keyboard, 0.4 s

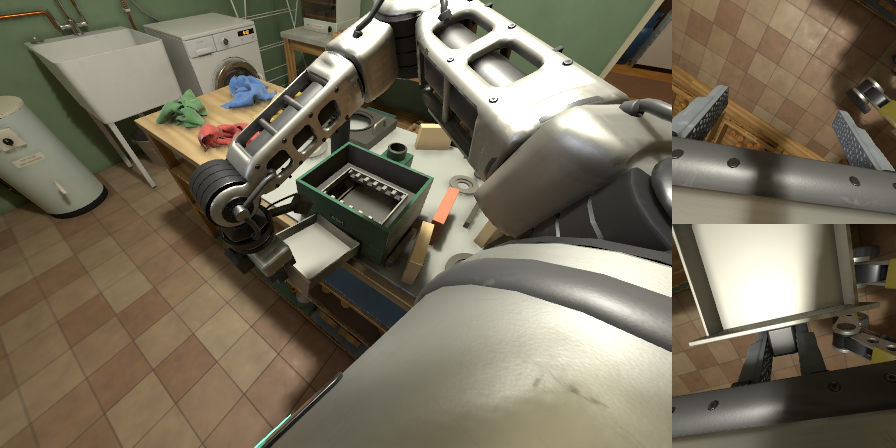R -111 396 221, 7 99 8, 72 0 -69, 24. L -414 183 61, -16 97 20, 91 23 -35, 110. Base. Head -38 50. Camera 473, 0 77 64, 100 0 0

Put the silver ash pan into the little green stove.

R> d3 f4 w10 x24
